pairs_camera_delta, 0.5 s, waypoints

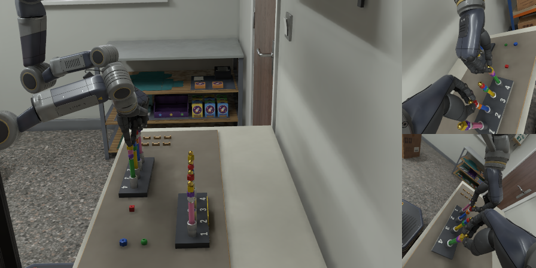R -207 19 1299, 2 92 40, 8 -40 91, 4, tips 14 36 124, 25 55 126, 6 54 124, -10 41 57, -21 41 52. L -208 -24 1402, 2 92 39, -84 -20 51, 4, tips 16 -36 124, 24 -54 125, 6 -56 124, -10 -42 57, -22 -42 51. Base. Camera 1462, -3 -92 -39

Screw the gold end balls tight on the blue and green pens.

R: position x=+1 y=+0 z=+1 rotation rx=+0.7 ry=+48.8 rz=+20.9 grip=-4 thumb thumb_x=+3 thumb_y=+13 thumb_z=-4 index index_x=-2 index_y=-8 index_z=-3 middle middle_x=+0 middle_y=-3 middle_z=-1 ring ring_x=+0 ring_y=+2 ring_z=-2 little little_x=+0 little_y=+0 little_z=+0 | L: position x=+1 y=+0 z=+1 rotation rx=+1.3 ry=+49.0 rz=+20.8 grip=-4 thumb thumb_x=+1 thumb_y=-12 thumb_z=-4 index index_x=-2 index_y=+7 index_z=-3 middle middle_x=+0 middle_y=+5 middle_z=-2 ring ring_x=+0 ring_y=-1 ring_z=-1 little little_x=+0 little_y=+0 little_z=+0 | base forward=+0 left=+0 turn_left=+0.0
